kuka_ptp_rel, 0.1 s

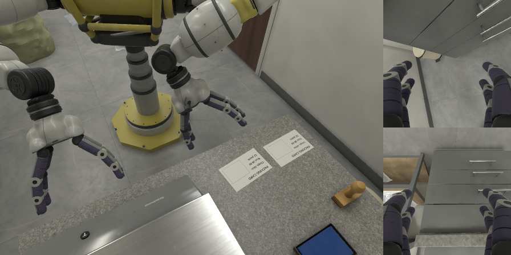R joints 104 21 -101 94 -112 53 142, 882 55 746, 56 36 -75, -55 84 0, 202, tips 29 -117 235, 29 117 234, -29 117 234, -29 -117 234. L joints -47 140 43 132 -100 89 -2, 581 469 691, 25 56 -79, 16 -83 -54, 202, tips 29 117 235, 29 -116 235, -29 -117 235, -29 117 235. Torso joints 347. Camera 1162 428 1439, -61 -6 -79, -8 100 -1

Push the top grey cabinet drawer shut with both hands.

END
